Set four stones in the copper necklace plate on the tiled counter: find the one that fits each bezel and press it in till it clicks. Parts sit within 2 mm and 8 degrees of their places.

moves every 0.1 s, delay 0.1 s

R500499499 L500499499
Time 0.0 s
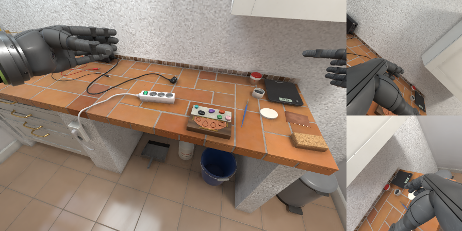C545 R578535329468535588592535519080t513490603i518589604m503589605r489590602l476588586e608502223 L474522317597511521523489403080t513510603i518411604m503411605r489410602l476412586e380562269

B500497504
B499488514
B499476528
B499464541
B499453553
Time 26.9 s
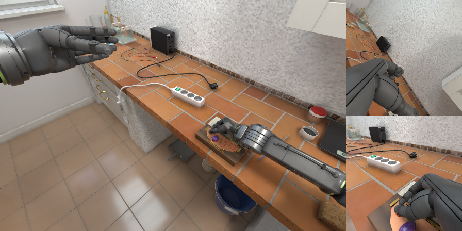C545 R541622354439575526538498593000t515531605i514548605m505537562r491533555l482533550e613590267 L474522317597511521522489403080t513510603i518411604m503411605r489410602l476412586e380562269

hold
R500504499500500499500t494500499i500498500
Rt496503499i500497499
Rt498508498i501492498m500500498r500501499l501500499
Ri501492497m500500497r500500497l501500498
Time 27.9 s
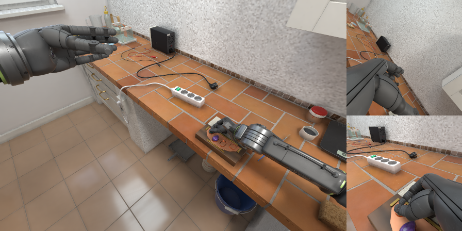C545 R541621353440576526538498592000t516533604i514546605m505537558r492533552l482533547e613590267 L474522317597511521523489403080t513510603i518411604m503411605r489410602l476412586e380562269

R519486493499508498500t501498501i500503501
R533490490499509497500t500492501i499508501m500500502e516479488
R544495488498510496500t498489500i499510500m500500502r500500502l500500501e522471481
R554498486498510496500l500500501
R557498486498511497500m500500501l500500501
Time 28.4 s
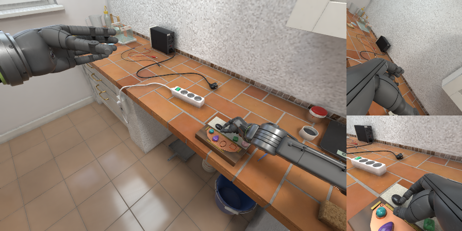C545 R556618350447579532550498587008t514525604i513555605m505537561r492533554l482533548e620581261 L474522317597511521522489403080t513510603i518411604m503411605r489410602l476412586e380562268

R555496486498511497500t499497500m500500501r500501501l500500501
R547494488498510497500t499499500
R534494490498509497500l501500501
R522495493498507497500
Rm500499501
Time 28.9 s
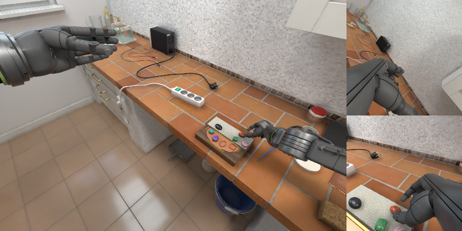C545 R575616346455582537562498579012t513522604i513556605m505537562r492534555l482533550e626566253 L474522317597511521522489403080t513510603i518411604m503411605r489410602l476412586e380562269

R504498498
hold
hold
R495507503
R491515507
R488519510
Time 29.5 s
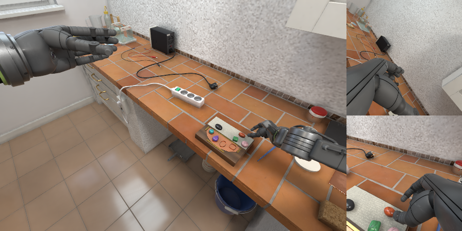C545 R575617346457582537563498578011t513522604i513556605m505536563r492534555l482533550e626568254 L474522317597512521522489403080t513510603i518411604m503411605r489410602l476412586e380562269

R489519509
R492516506
R495512502
R498507499
hold
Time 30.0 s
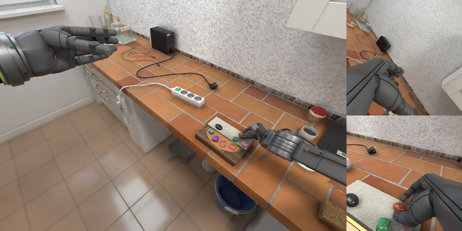C545 R572624349457582537563498578011t514523604i513556605m505536563r492534555l482533550e623577256 L474522317597512521523489403080t513510603i518411604m503411605r489410602l476412586e380562268

hold
Rt498502500i500497500m500500499
Rt499504499i501494499m500500498r500500498l500500498
Rm500500497
Rt499505499i500495499m500500497r500500497l500500498
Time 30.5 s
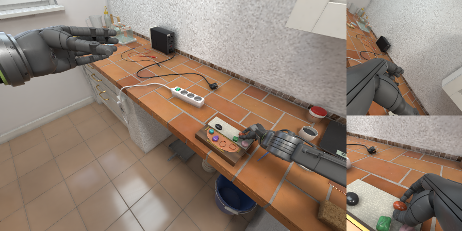C545 R571624349457582537563498578007t515524604i514553605m505536561r492534554l482533548e623577257 L474522317597511521522489403080t513510603i518411604m503411605r489410602l476412586e380562269

Rm500500497l500500498
Rm500500497r500500498
Rt498505499r500500498l500500498
Ri500497499m500500498l500501498
R500501500m500501498r500501498
R500497500
R500492500500498500500
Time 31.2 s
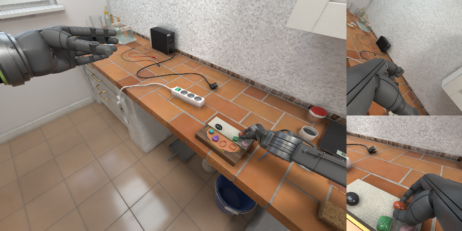C545 R571624349457582537563498578007t515525604i513552605m505537556r492534550l482534545e623577257 L474522317597511521522489403080t513510603i518411604m503411605r489410602l476412586e380562269

R499486499500492500500
R497484498500485500500t500503500i500498500m500500501
R495488496500480500500r500500501l500500501
R492493496500478501500t501503500
R490496496501478501500i501496499
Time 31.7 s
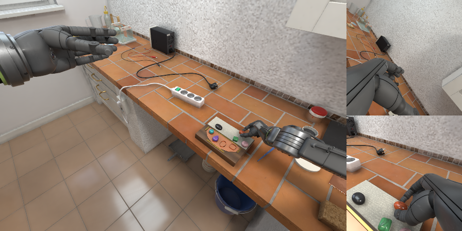C545 R570620348451582528548499588007t513526604i513553605m505537556r492535550l482534545e625570256 L474522317597511521522489403080t513510603i518411604m503411605r489410602l476412586e380562268

R489498496501478501500
R488499495500477500500t501504499i501495499m500500501
R488499495500477500500t501505499
R487499495500477500500t501506499i500494499
R487499495501478500500m500500499r500500499l500500499
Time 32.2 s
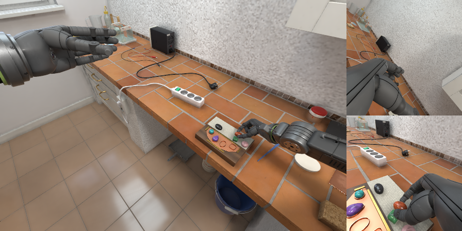C545 R565619346444582510516499599006t514526604i513553605m505537557r492535551l482534546e625568257 L474522317597512521523489403080t513510603i518411604m503411605r489410602l476412586e380562268

R487499495500477500500t500505499i500495499
R487499495500477500500t501504499
R487498495500477501500m500500501l501500501
R486499495500477501500r500500501
R486499495500477501500i501496499
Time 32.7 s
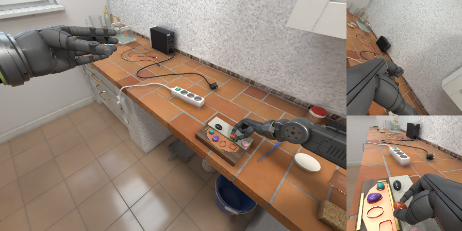C545 R559619344443582491483499598006t514526605i513552605m505537556r492535550l482534545e623571261 L474522317597512521523489403080t513510603i518411604m503411605r489410602l476412586e380562268

R485499495500477500500
R485499494501477500500
R485499494501477500500
R486499494500477500500e487513520
R487499495500477500500e486511522
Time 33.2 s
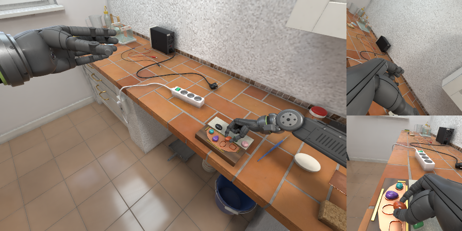C545 R553619341449582473450498587006t514526605i513552605m505537557r492535551l482534546e619578267 L474522317597512521523489403080t513510603i518411604m503411605r489410602l476412586e380562268

R488501496500477500500
R490504497500478500500
R493505498500483500500
R497505499500488500500
R499503499
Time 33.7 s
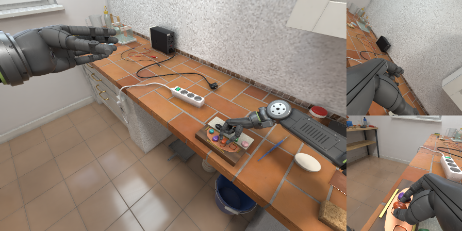C545 R549621340460582458426498567006t514526605i513552605m505537557r492535551l482534546e613582275 L474522317597512521523489403080t513510603i518411604m503411605r489410602l476412586e380562268

hold
hold
hold
R500501498
R500503498500501499500
R500504498
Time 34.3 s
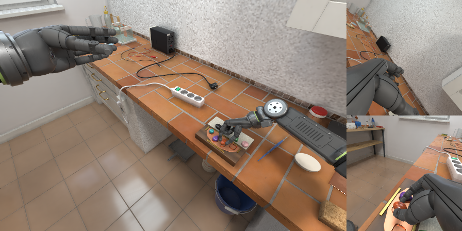C545 R549621339462582457424498564006t514526605i513552605m505537557r492535551l482534546e612583276 L474522317597512521523489403080t513510603i518411604m503411605r489410602l476412586e380562268

R500504498
R500504499
R500504499t500503499i500497499
Rt500501500i500499500
Rt499500500i500501500
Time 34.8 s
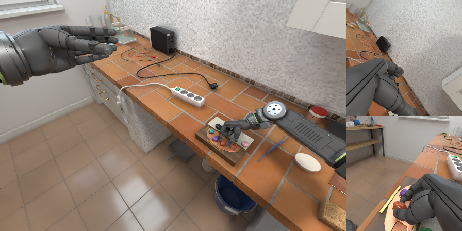C545 R549623339462582457424499565006t515526605i513552605m505537557r492535551l482534546e612583276 L474522317597511521523489403080t513510603i518411604m503411605r489410602l476412586e380562269

Rt499499500i500501500
Rt500498500i500502500
hold
Rt499498500
R500495498
R500490498
R500486498i499501500
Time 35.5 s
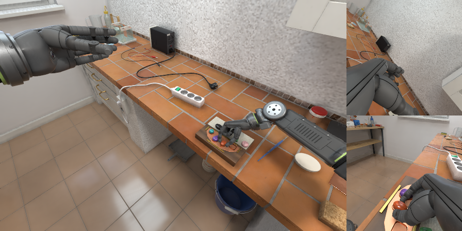C545 R549623339462582457424499565010t514523605i513555606m505537557r492535551l482534546e612583275 L474522317597512521522489403080t513510603i518411604m503411605r489410602l476412586e380562268

R500487498t499500500m500500502r500500502l500500501
R499491499m500499503r500499503
Rt499501500m500499503l500500501
R500498499m500499503r500499502l500500501
Rt499503500i500496500m500500503r500500502l500499503
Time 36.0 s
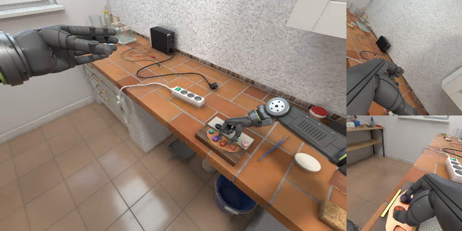C545 R549619339462582457424499565010t513523605i513556606m506536560r492534553l482534547e613582276 L474522317597512521522489403080t513510603i518411604m503411605r489410602l476412586e380562268

Rt500505500i501494500
Rt500505500l500499502
Rt500505500i501495500
Rt500502499i500497499
Rt500506498i501493498m500500499r500500499l500500499
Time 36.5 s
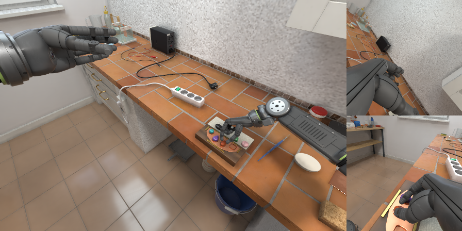C545 R549619339462582457424499565001t513529605i514549606m506536562r492534555l482533550e613582275 L474522317597512521523489403080t513510603i518411604m503411605r489410602l476412586e380562268

Rt500501500i500498500m500501500r499500500l501500500
R499500499t500504499i500496499m500500499r500500499l500500499
R499502499t501506498i501494498m500500497r500500497l500500498
R500505499t500499500i500501500m499500500r500500501l500500501
R500507499t500502500i500498500r500500501l500500501
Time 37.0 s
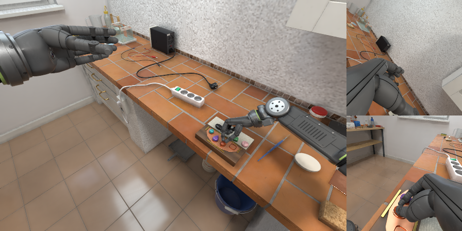C545 R549619339462582457424499565000t513534603i514543604m506536560r492534553l482533548e613582275 L474522317597512521523489403080t513510603i518411604m503411605r489410602l476412586e380562268

R500508499t500505498i501494498m500500498r500501498l500501498
R500508499r500500497l501500498
Rt499498501i499505501m500500501r500500501l500500501
Rm500500503
Rt499498501i499504501
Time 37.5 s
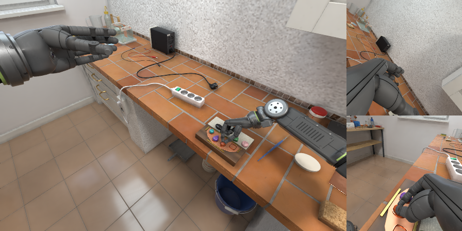C544 R549621340461582458424498565000t513532604i515543604m505536560r492534554l482533549e612583276 L474522317597511521522489403080t513510603i518411604m503411605r489410602l476412586e381562269

Rt500504499i500499500m501500500
Rt501507497i501495498m500500497r500500497l501500498
R501506498t500506498i500496499
R501501498500499500500t500506498m500500497
R503495499500498500500t500506498i500497499m500500498r500500498l500500499
R510491504500494499500t500502499i499501500m500500499r499500500
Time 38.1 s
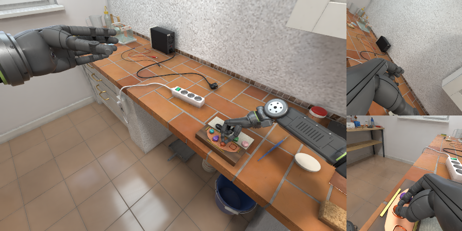C545 R549620340462582457424498564000t513533604i514543604m505537558r492534552l482533548e612583276 L474522317597511521522489403080t513510603i518411604m503411605r489410602l476412586e381562269

R518488511500491499500t500494500i499508501m500500503r500500502l500500501e493492516
R526489516500488500500t499489501i498514501m500500504r500500502e490487523
R530491520500488500500t500490501m500500504r500500502e489478528
R530493520500488500500r500500502l500500502e489466532
R526494518500489500500e488455534
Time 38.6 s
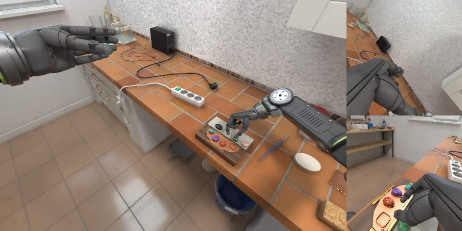C545 R560617346469581451414498552011t513523604i513556605m505537562r492534554l482533549e609576285 L474522317597512521523489403080t513510603i518411604m503411605r489410602l476412586e380562268

R521494513501492499500e490455528
R514495508e493470517
R507497502e497486507
hold
hold
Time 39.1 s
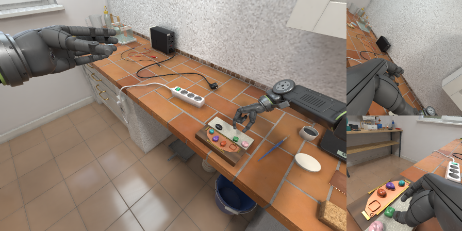C545 R566615350473582450411498545012t513522604i513557605m505537563r492534555l482533550e606564292 L474522317597512521523489403080t513510603i518411604m503411605r489410602l476412586e380562268

R500500499
R498503497
R495510492
R492516487
R492519485
R493518487
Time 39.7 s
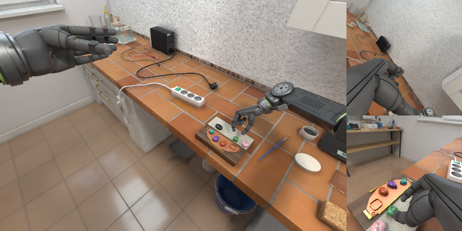C545 R564619347473582450411499545012t513522604i513557605m505537563r492534555l482533550e608566290 L474522317597512521522489403080t513510603i518411604m503411605r489410602l476412586e380562268

R495515491
R497511496
R499506498
hold
Rt498502500
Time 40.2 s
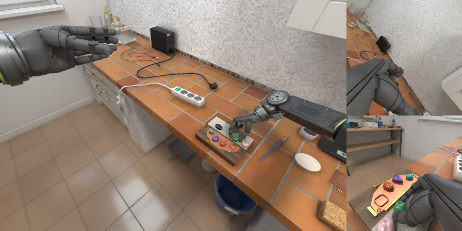C545 R563624345473582450411499545012t514522604i513557605m505537563r492534555l482533550e608567289 L474522317597511521522489403080t513510603i518411604m503411605r489410602l476412586e380562268

Rt498505500i500496500
hold
hold
Rt498506500i500495500
Rt498502499i500499500
Rt499506498i501495499m500500499r500500499l500500499
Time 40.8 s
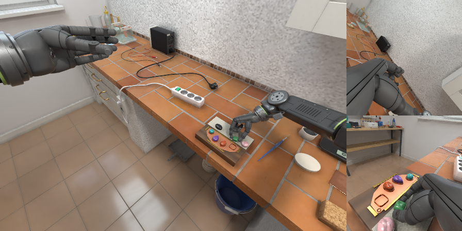C545 R563624345473582450411499545009t515524605i513554606m505537563r492534555l482533550e608567289 L474522317597511521523489403080t513510603i518411604m503411605r489410602l476412586e380562269

Rt499507497i501494498m500500497r500500498l500500498
Rt499508498r500500497l501500498
R500497497m500500497l501500498
R500489497500501500500t498507499m500500497r500500498l501500498
R498482492500506500500
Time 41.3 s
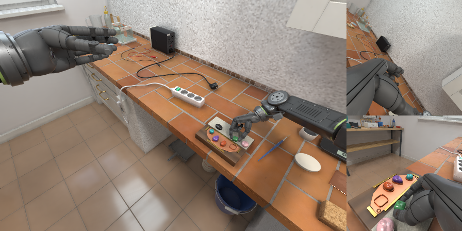C545 R563624345473582450411499546007t514525604i513554605m505537559r492534553l482533548e609567288 L474522317597511521522489403080t513510603i518411604m503411605r489410602l476412586e380562268

R495477486500512500500t500505499i501496499m500500498r500501498l500500498
R492486479500517501500l500501499
R489498474500519501500e524491467
R491508478500517501500t501505499i500495499e518495472
R494510485500513501500e511497482
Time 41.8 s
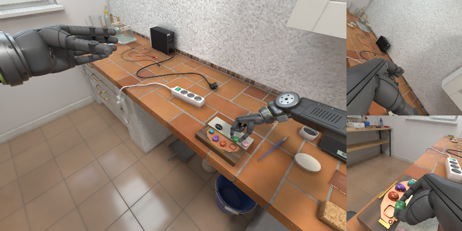C545 R559619338463582456422498562008t513525605i513554605m506537557r492535550l482534546e618563276 L474522317597511521522489403080t513510603i518411604m503411605r489410602l476412586e380562268

R497507493t502505499
hold
hold
R500500499t500505499
hold
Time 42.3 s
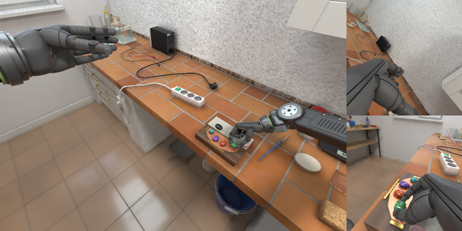C545 R558621336459582459427498569008t515525605i513554605m506537557r492535550l482534546e620562274 L474522317597512521522489403080t513510603i518411604m503411605r489410602l476412586e380562268

hold
R500500499500499500500
R500502499500498500500
R500503499
R500505499
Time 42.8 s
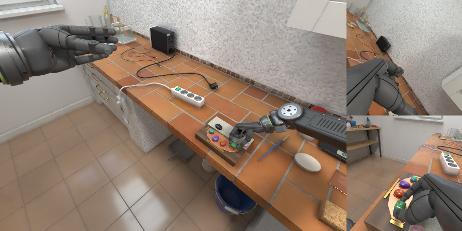C545 R558622336460582459427498568008t514525605i513554605m506537557r492535550l482534546e619563274 L474522317597512521523489403080t513510603i518411604m503411605r489410602l476412586e380562268

R500504499
R500504499t500504499i500496499
Rt500501500i500498500
Rt500499500i500501500
Rt500498500
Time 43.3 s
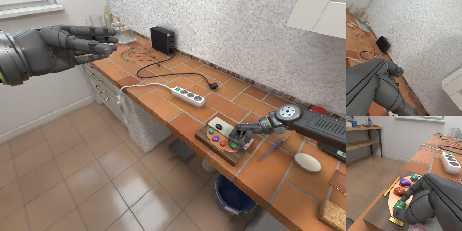C545 R558623336460582459426498568008t515525605i513555606m506537557r492535550l482534546e619563275 L474522317597511521522489403080t513510603i518411604m503411605r489410602l476412586e380562269

Rt500498500i500502500
hold
Rt499498500
R499496499
R499491499
R499487499
R499487499t499500500m500500502r500500502l500500501
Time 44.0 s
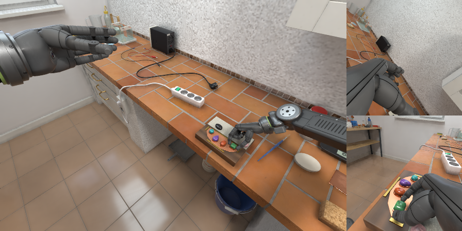C545 R558622336460582459426498568012t514522605i513557606m506537557r492535550l482534546e619563274 L474522317597512521523489403080t513510603i518411604m503411605r489410602l476412586e380562268

R499491498i500499500m500499503
Rm500499503r500500503l500500501
Rt499500500m500499503l500500501
Rt499502500i500497500m500501503r500499503l500499503
Rt499506500i500494500
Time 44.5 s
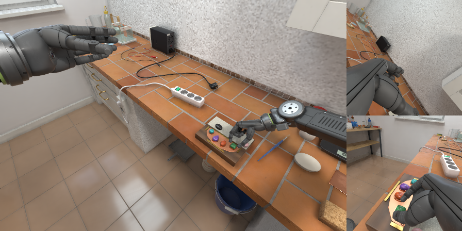C545 R558619336460582459426498568011t513522605i513556606m506535560r492534554l482534547e620562274 L474522317597512521523489403080t513510603i518411604m503411605r489410602l476412586e380562268

R500498499i501494500
Rt500506500i501494500
Rt500502499i500497499
Rt501506498i501493498m500500499r500500499
Rt500501500i500499500m499500500r499500500
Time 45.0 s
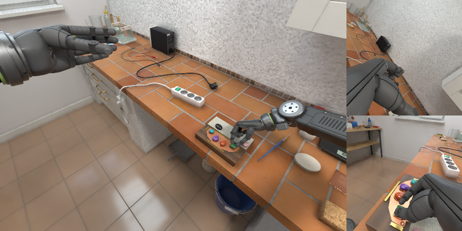C545 R558619336460582459426498567001t513529604i513548605m506537562r492533555l482533550e620562274 L474522317597512521522489403080t513510603i518411604m503411605r489410602l476412586e380562268

R499501499t500504499i500496499
R499502499t500507498i501493498m500500497r500500498l501500498
R499505499
R500506499r500500497
R500508499t500498501i499504501m500500503r500500502l500500502
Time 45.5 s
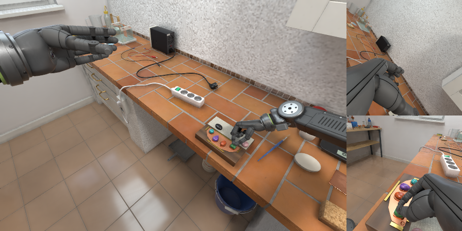C545 R558620336460582459426498568000t513534603i514543604m505537559r492533553l482533548e619562274 L474522317597512521523489403080t513510603i518411604m503411605r489410602l476412586e380562268

R500508499r500500502l500500502
R500509499t499497501i499504501
Rt498496502i499504502
Rt499498501i500501501
Rt499503499i500497499m500500498r500501499l500500499
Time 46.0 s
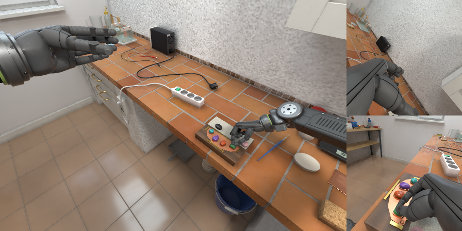C544 R558621337460582459426497568000t514534603i514543605m505537562r492533555l482533550e619563276 L474522317597511521523489403080t513510603i518411604m503411605r489410602l476412586e380562269

Rt499504499m500500497r500500497l500500498
R499508498t499502500i500500499
R500500498m500500497r500500498l500500498
R500490499499500499500t498501500
R501476500t498496501i499503501m500500499
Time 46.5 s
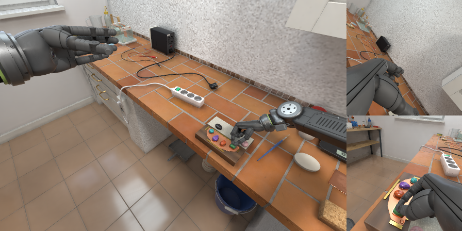C545 R558620336460582458426498567000t514535604i514545604m505537558r492534552l482533547e619563275 L474522318597512521523489403080t513510603i518411604m503411605r489410602l476412586e380562269

R503463501t499486501i499513501m500500502r500500501l501500501
R504456498t499478501i498521501m500499503r500500502l500500501
R505454496t500480500i499520500m500499503l500500501
R503456492m500500502r500500502l500500501e506484491
R501461488l500500501
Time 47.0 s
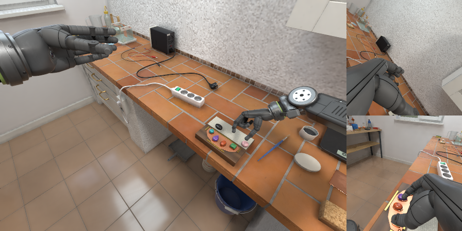C545 R560603336460582458426499568026t513512605i513567605m505536561r492534554l482533548e622557271 L474522317597511521522489403080t513510603i518411604m503411605r489410602l476412586e380562269

R498470486l500500501
R497478486r500500501l500500501
R498487490
hold
R499498498
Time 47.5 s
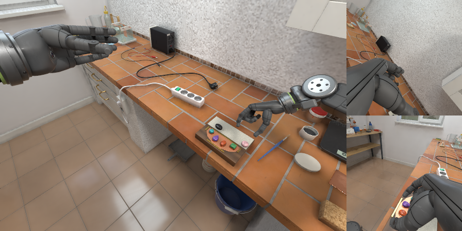C545 R559594331460582458426499568029t513510604i513568605m505536562r492534555l482533550e624554267 L474522317597511521522489403080t513510603i518411604m503411605r489410602l476412586e380562269

hold
hold
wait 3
R500499499500500499500
hold
hold
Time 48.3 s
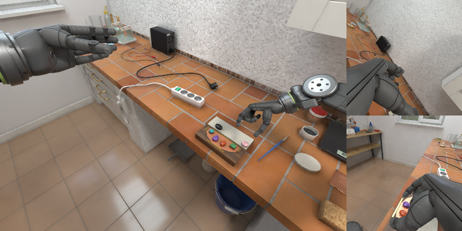C545 R559593331461582458426499568029t513510604i513568605m505536562r492534555l482533550e624554267 L474522317597512521523489403080t513510603i518411604m503411605r489410602l476412586e380562269

hold
hold
R499500499
hold
hold
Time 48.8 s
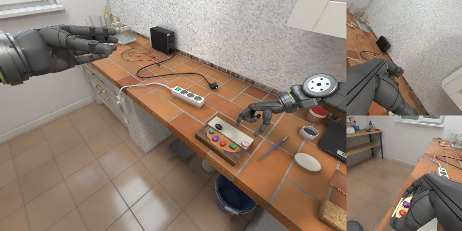C545 R559593331461582458426499568029t513510604i513568605m505536562r492534555l482533550e624554267 L474522317597512521523489403080t513510603i518411604m503411605r489410602l476412586e380562269

hold
hold
hold
hold
hold
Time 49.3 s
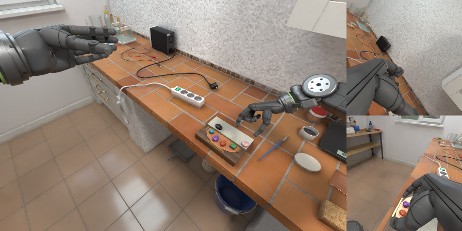C545 R559594331461582458426499568029t513510604i513568605m505536562r492534555l482533550e624554267 L474522317597512521523489403080t513510603i518411604m503411605r489410602l476412586e380562269

done
